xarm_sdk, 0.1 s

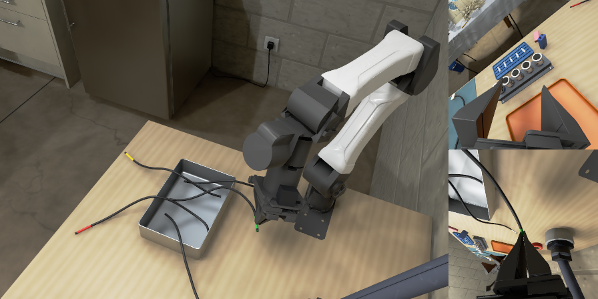R 162 -121 912, 1 46 -89, -89 -41 -22, 3. L 290 314 904, 82 -17 -55, -50 -67 -55, 75. Camera 98 302 1545, 22 -65 -73, -92 -38 6
right.set_servo_cartesian([162.2, -120.7, 912.4, -166.0, 23.5, -59.5])
right.set_gripper_position(33)
left.set_servo_cartesian([290.4, 313.7, 903.6, -135.0, -39.4, -69.3])
left.set_gripper_position(850)

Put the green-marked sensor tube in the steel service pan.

right.set_servo_cartesian([177.9, -115.0, 918.6, -165.0, 27.7, -72.2])
right.set_gripper_position(0)
